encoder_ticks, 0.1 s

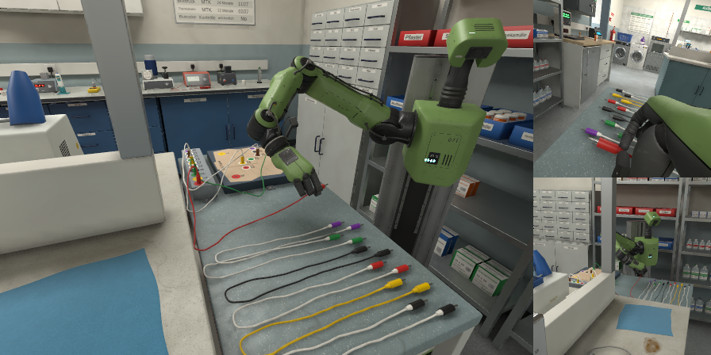R joints -23 123 91 57 117, 470 -318 68, -17 39 -90, 74 66 15, 0, tips 17 37 106, 20 53 107, 6 45 63, -10 42 57. Torso joints 467. Base. Camera 1058 -207 411, -83 -34 -45, -38 93 1
1791,3450,3086,2698,3378,0,17,37,106,20,53,107,6,45,63,-10,42,57,467,0,0,2048

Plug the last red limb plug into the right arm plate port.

1819,3443,3024,2766,3296,0,18,43,103,21,48,104,6,45,63,-10,42,56,467,0,0,2048
